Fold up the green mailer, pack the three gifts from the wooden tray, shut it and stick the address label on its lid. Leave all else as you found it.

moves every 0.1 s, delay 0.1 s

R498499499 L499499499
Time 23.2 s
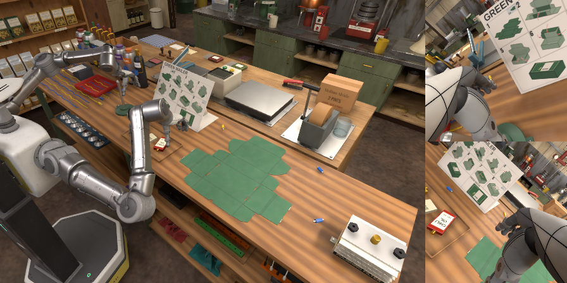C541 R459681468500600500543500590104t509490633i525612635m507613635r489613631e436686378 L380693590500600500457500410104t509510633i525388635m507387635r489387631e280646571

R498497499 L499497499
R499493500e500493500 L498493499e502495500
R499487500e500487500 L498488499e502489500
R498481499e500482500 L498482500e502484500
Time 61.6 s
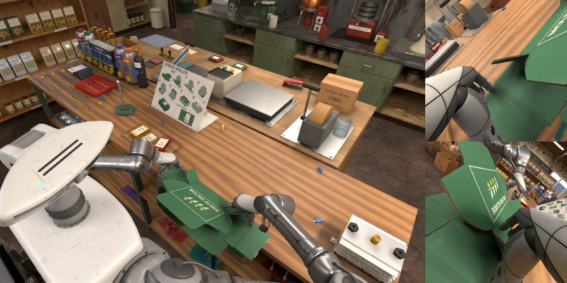C541 R528726396485598512420481557074t509493633i516618632m507547580r489543572e575657297 L453730454501600502411502454074t509512632i517392635m507453580r489457571e343685431

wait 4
Rm499500500
hold
hold
Rm500499500
hold
hold
hold
Rm501499500
hold
R493520494493496494500
R493516492496498498500
R494512489500501503500
R495509487504503506500
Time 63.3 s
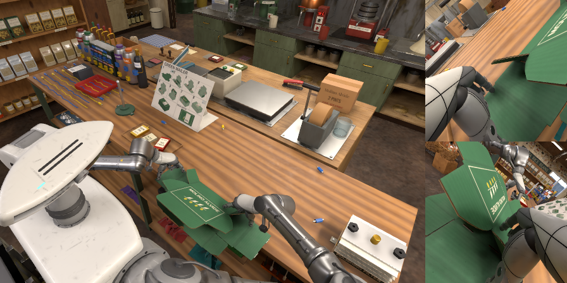C541 R527726396484598513421479558074t509492633i518617633m507547580r489543572e575658296 L453730454501600502411502454074t508512632i517392635m507453580r489457571e343685431

R497505487507504510500i512481504
R500502490509506512500i506486503m499501500
R504498495509507512500i501492501 Li498511502
R507494501504504507500i498495501e497505491 Li497510502
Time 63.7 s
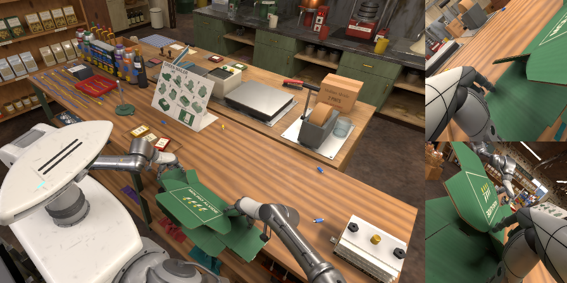C541 R527724393475594525429465561065t509493633i531603637m507547580r489543572e574660286 L453730454502600502411502455074t508512632i519392635m507453580r489457571e342685431

R510489508498501500500i496498500
R514485516492498493500t499498500i495500500
R518485519489497489500t499496500i495501500 Li498510502
R521486521488498487500i494507499
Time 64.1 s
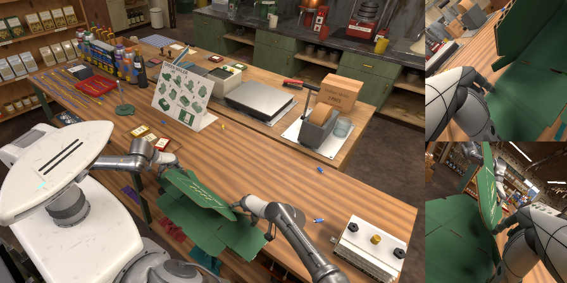C541 R532720395474594524431465564063t509494633i527599638m506547580r489543572e575657287 L453730454502600502411502455074t508512632i517392635m507453580r489457571e342685431

R522488520488499487500i494511498
R519491517490500489500i493510497
R515493514493500492500i495506498
R511495510495500494500
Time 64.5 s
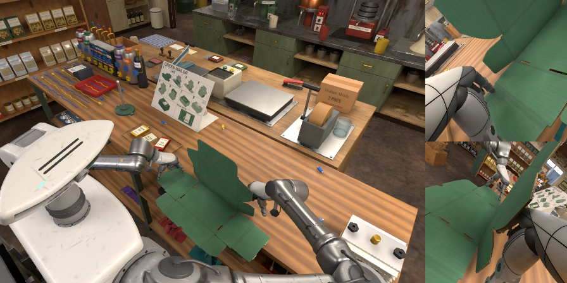C541 R541715403491599508426488566072t509490633i519609636m506547580r489543572e577648301 L453730454502600502411502455074t508513632i517393636m507453580r489457571e342685430

R510496508496500496500
R509497508497500496500
R508497508497500496500
R510496507497500496500
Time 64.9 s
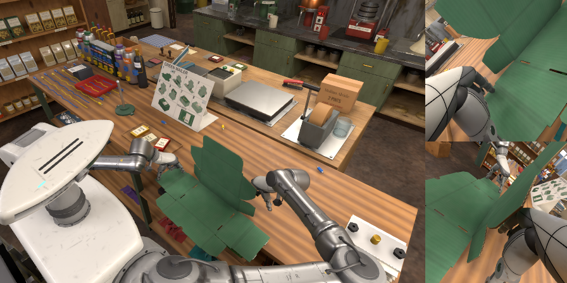C541 R546713406497600502425497567073t509490633i516611635m506547580r489543572e577645306 L453730454502600502411502455074t508513632i517393636m507453580r489457571e342685430

R514496504496500496500e500490509 L497514499
R522494493496500495500 L497508499499498501500
R529491480495500494500 L497500499499499501500
R532490468496501494500 L498491499
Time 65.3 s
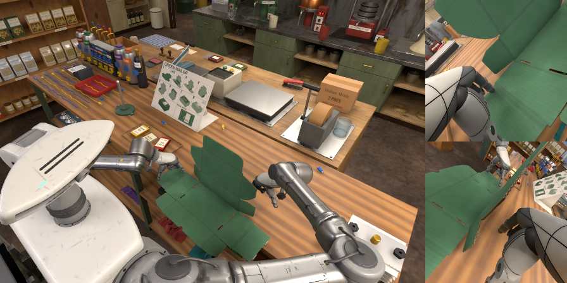C541 R553712407504600496425505566073t509490633i516611635m506547580r489543572e577641309 L453730454501600501411502455073t509512632i516392636m507453580r489457571e342685431

R528489462497502494500 L498482498499500500500
R517491463499502496500 L498479498t500502500i500496499
R506494470501502497500e501489474 L499482498500501500500t500503500i501488498
R500498482 L500490500t499503500i501488497
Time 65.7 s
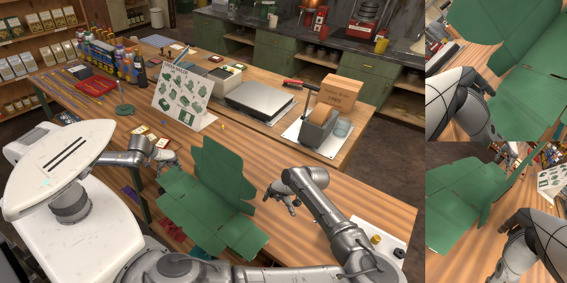C541 R565707393511599492428514568073t509490633i516611635m506547580r489543572e579635296 L453724453501600500410501455064t509507633i515401637m507453580r489457571e341681433

L500497500i501492498
hold
hold
L499499499
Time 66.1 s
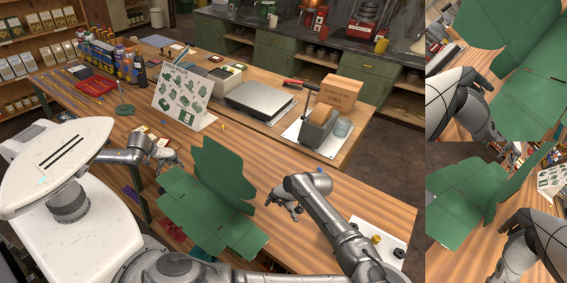C541 R565707389513599493429514569073t509490633i516611635m506547580r489543572e579633292 L453722453501600500410501456074t509510633i516388634m507453580r489457571e341679433

hold
Le501501504
L500500498
hold
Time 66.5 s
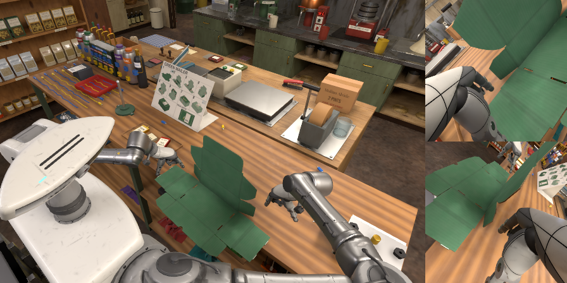C541 R565707388513599493429514569073t509490633i516611635m506547580r489543572e579634292 L453721453501600501410501456074t509510633i516388634m507453580r489457571e341679434

hold
hold
hold
B493501500
B479503500
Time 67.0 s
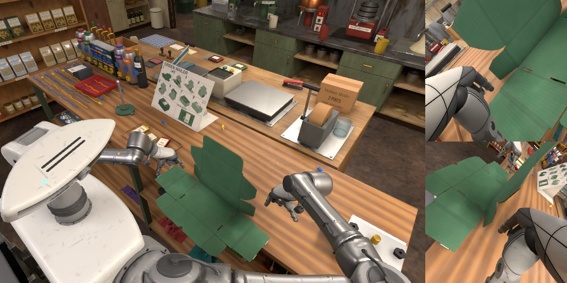C541 R565707389513599493429514569073t509490633i516611635m506547580r489543572e579634291 L453721453501600500410501456074t509510633i516388634m507453580r489457571e341679433

R498498497500500500500 B463506500
R495496495 B454508500
B452509500
B459507501
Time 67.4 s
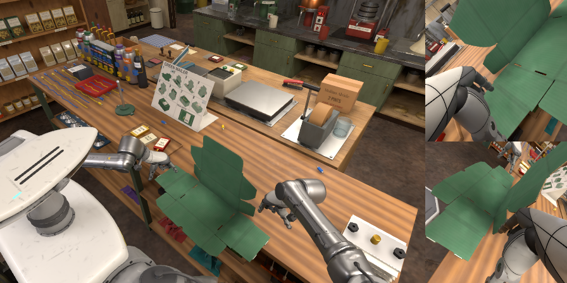C541 R555707380512599493428514568073t509490633i516611635m506547580r489543572e569634282 L443721444501600500410501456074t509510633i516388634m507453580r489457571e331679425

B473505501
hold
hold
hold
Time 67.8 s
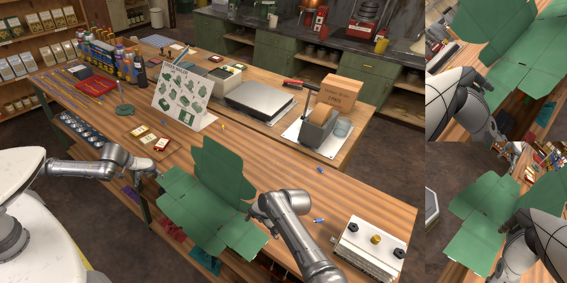C541 R544707372513599493428514568073t509490633i516611635m506547580r489543572e560635276 L432721436501600501410502456074t509510633i516388634m507453580r489457571e322679417

hold
hold
hold
hold
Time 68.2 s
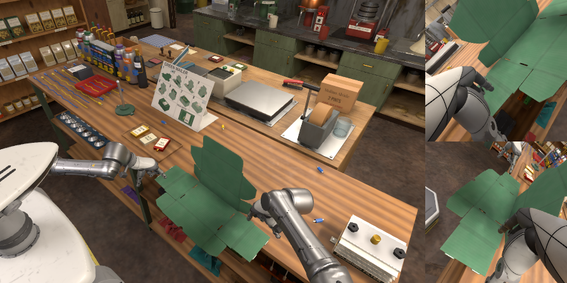C541 R546707372512599493428514568073t509490633i516611635m506547580r489543572e560634275 L433721436501600501410501456074t509510633i516388634m507453580r489457571e322679417

hold
hold
hold
hold
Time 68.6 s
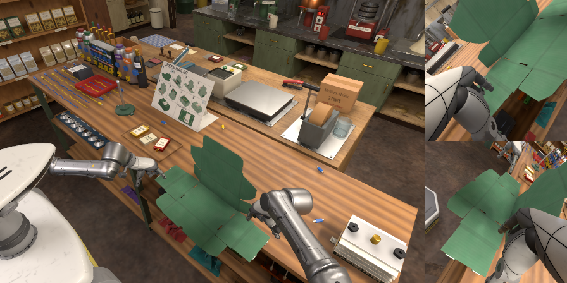C541 R546707373512599493428514568073t509490633i516611635m506547580r489543572e560634276 L433722437501600500410501456074t509510633i516388634m507453580r489457571e322679417

R489500505503500498500 Lt501495500i500508501
R478502513506499495500 Lt501492500i500511501
R467505520509498493500 Lt502490501i500512501
R461506524511498492500 Lt502490500i500510499
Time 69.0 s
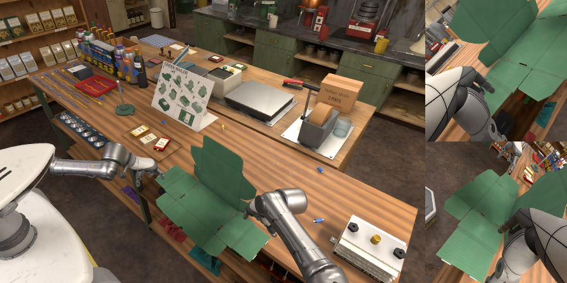C541 R540708376517599498428513569073t509490633i516611635m506547580r489543572e560637277 L433721437501600501410501456062t510503633i516398635m507453580r489457571e322679417

R458507528512498492500 Lt502489499i500511496
R458509530513499493500 Lt502489495i500510493
R462512533512500495500 Lt503490492i500510490
R466514536512500496500 Lt503491490i500504495
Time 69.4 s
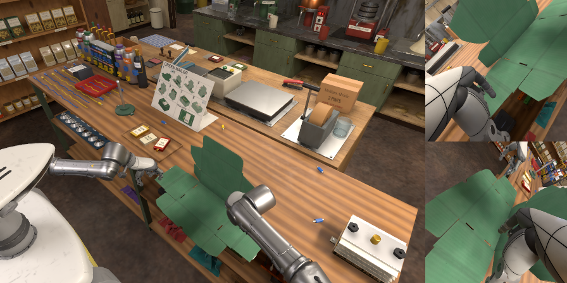C541 R523711389527595515428509569073t509490633i516611635m506547580r489543572e558649286 L433722437501600500410501456040t512489631i516412630m507453580r489457571e322679417

R468515537512501496500 Lt501496495i500503496
R468516537512501496500 Lt501498497
R468516537512501496500 Lt499499503i500504499
R470517537511501496500 Lt500490501i501511498m500500497r500500497
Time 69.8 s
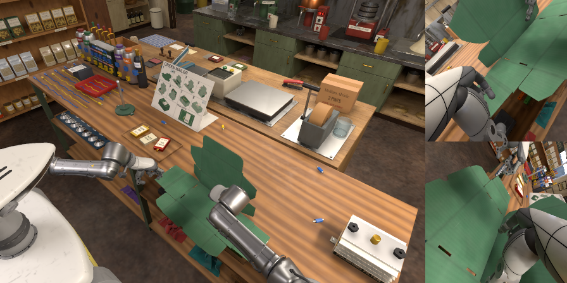C541 R512717404531591527429503571073t509490633i516611635m506547580r489543572e553662295 L433722437501600500410501456032t514483624i517417624m507453580r489457571e322679417

R479522533511501495500 Lt500500499i500500499m500501500r501500500
R490525528511501494500 L501499498t500501497m500500501r500500501
R500521520508500495500 L504500493501501498500
R507514514505499497500 L508500487502501496500
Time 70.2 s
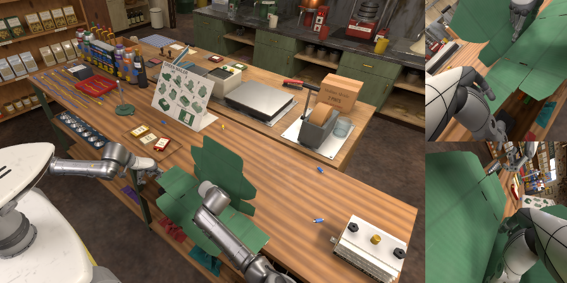C541 R503725419537584540430497572073t509490633i516611635m506547580r489543572e542680303 L433722437501600500410501456027t515480623i517420623m507453580r490457571e322679417

R510507510503498498500 L512502480502502495500
R509502509501498499500 L516502475503503493500
R509500509500497500500 L518503471503503492500
R509500509 L519503469503503491500
